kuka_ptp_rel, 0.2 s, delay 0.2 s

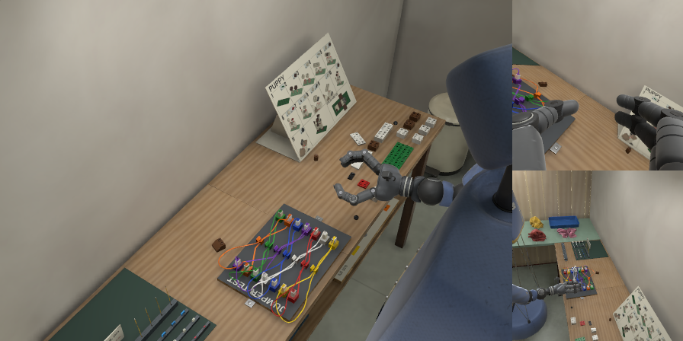R joints 44 80 -113 116 59 0 123, 605 -448 199, 93 36 -9, 36 -83 43, 59, tips 0 -42 168, 15 40 169, -15 40 169. Torso joints 844. Base. Camera -80 654 1445, 49 -52 -69, -73 -68 -1

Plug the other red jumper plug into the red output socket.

PTP_REL {A1 0.27, A2 0.79, A3 0.53, A4 -0.14, A5 -0.81, A6 0.42, A7 0.79}
GRIP(59.5)
